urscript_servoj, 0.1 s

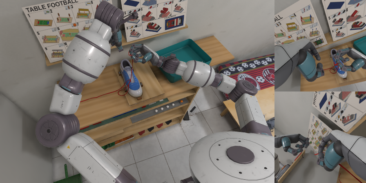R joints 101 40 -66 100 13 7 149, 815 59 1142, -14 98 17, 97 10 20, 0, tips 25 50 133, 31 63 135, 9 56 79. L joints 137 34 -67 86 77 -102 59, 816 121 1221, -15 -14 -98, -97 -14 17, 3, tips 24 -42 133, 27 -75 135, 9 -55 92. Torso joints 316. Base. Camera 176 271 1826, 51 -20 -84, -37 -93 0
servoj([1.7711, 0.7044, -1.1453, 1.7390, 0.2239, 0.1271, 2.6086]) # right
rq_move(255) # right
set_thumb([0.025, 0.050, 0.133]) # right
set_index([0.031, 0.063, 0.135]) # right
set_middle([0.009, 0.056, 0.079]) # right
servoj([2.3952, 0.5932, -1.1713, 1.4925, 1.3487, -1.7778, 1.0343]) # left
rq_move(249) # left
set_thumb([0.024, -0.042, 0.133]) # left
set_index([0.027, -0.075, 0.135]) # left
set_middle([0.009, -0.055, 0.092]) # left
set_torso([0.316])
set_base([0.000, 0.000, 0.0000])

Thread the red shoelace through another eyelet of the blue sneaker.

servoj([1.8526, 0.7368, -1.2209, 1.7784, 0.3166, 0.0459, 2.5470]) # right
set_thumb([0.026, 0.058, 0.128]) # right
set_index([0.030, 0.055, 0.129]) # right
set_middle([0.009, 0.055, 0.079]) # right
set_middle([0.009, -0.055, 0.093]) # left
set_base([0.000, 0.000, -0.0002])
